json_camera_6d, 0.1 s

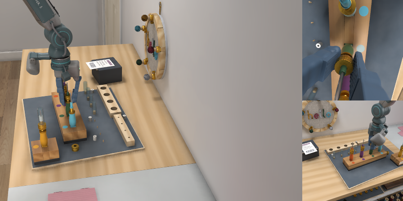R -309 -1 1373, -3 86 51, -99 3 -11, 21. Base. Camera 822, 4 -86 -51
{"arm": {"position": [-0.309, -0.001, 1.373], "rotation": [0.109, 0.510, -0.853, -0.994, 0.033, -0.107], "gripper": 0.021}, "base": [0.000, 0.000, 0.000]}

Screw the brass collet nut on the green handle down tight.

{"arm": {"position": [-0.309, -0.003, 1.377], "rotation": [-0.386, 0.456, -0.802, -0.922, -0.224, 0.317], "gripper": 0.000}, "base": [0.000, 0.000, 0.000]}
